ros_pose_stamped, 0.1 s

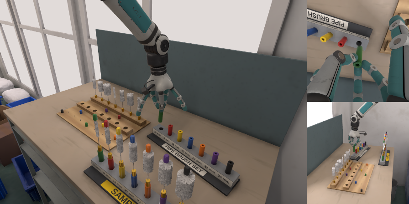R 697 51 145, 9 -5 -99, 51 86 0, 13, tips 0 -14 146, 93 -30 143, 8 12 146, -9 13 146, -92 -30 144. Base. Camera 288 -454 517, 52 71 -47, 81 -58 2
pose: {position: {x: 0.6969, y: 0.0513, z: 0.1451}, orientation: {x: 0.266, y: 0.963, z: -0.014, w: 0.050}}
gripper: {position: 0.0129}
thumb: {thumb_x: 0.0000, thumb_y: -0.0136, thumb_z: 0.1462}
index: {index_x: 0.0934, index_y: -0.0305, index_z: 0.1435}
middle: {middle_x: 0.0082, middle_y: 0.0117, middle_z: 0.1457}
ring: {ring_x: -0.0090, ring_y: 0.0127, ring_z: 0.1462}
little: {little_x: -0.0920, little_y: -0.0302, little_z: 0.1442}
base: {forward: 0.0000, left: 0.0000, turn_left: 0.000}

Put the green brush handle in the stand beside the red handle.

pose: {position: {x: 0.6997, y: 0.0487, z: 0.1350}, orientation: {x: 0.267, y: 0.962, z: -0.014, w: 0.053}}
gripper: {position: 0.0002}
thumb: {thumb_x: 0.0000, thumb_y: -0.0042, thumb_z: 0.1409}
index: {index_x: 0.0917, index_y: -0.0296, index_z: 0.1444}
middle: {middle_x: 0.0042, middle_y: 0.0057, middle_z: 0.1427}
ring: {ring_x: -0.0050, ring_y: 0.0037, ring_z: 0.1412}
little: {little_x: -0.0926, little_y: -0.0301, little_z: 0.1439}
